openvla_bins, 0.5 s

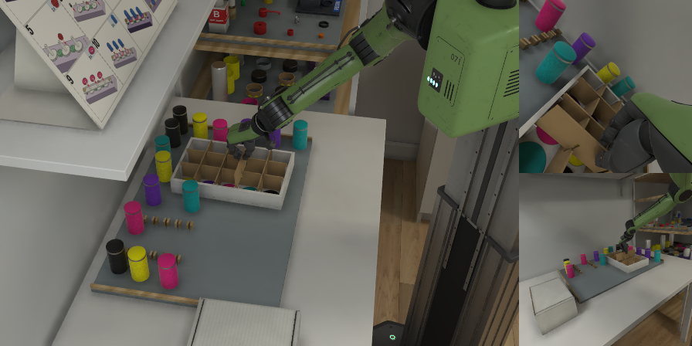R -47 -47 1853, 6 58 82, -97 -16 18, 0, tips 15 41 124, 21 54 125, 4 55 126, -10 40 66. Base. Camera 1293, 0 -75 -66

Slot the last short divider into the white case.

128 133 132 128 128 126 2 128 128 128 128 128 128 128 128 128 128 128 128 128 128 128
